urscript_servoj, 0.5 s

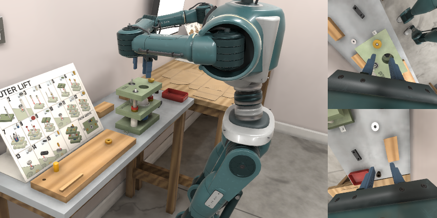R joints 82 57 -97 81 -93 76 -55, 509 -376 139, 1 -1 -100, 99 -17 1, 42. L joints 83 -8 -88 78 -98 91 -58, 394 -136 206, 1 -1 -100, -59 81 -1, 37. Torso joints 455. Base. Camera -30 1163 687, 23 -88 -43, -96 -28 7
servoj([1.4352, 0.9910, -1.6865, 1.4121, -1.6211, 1.3312, -0.9684]) # right
rq_move(157) # right
servoj([1.4517, -0.1458, -1.5419, 1.3609, -1.7060, 1.5806, -1.0086]) # left
rq_move(169) # left
set_torso([0.455])
set_base([0.000, 0.000, 0.0000])

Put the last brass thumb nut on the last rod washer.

servoj([1.4107, 0.2064, -1.5171, 1.6346, -1.7313, 1.5943, -0.7129]) # left
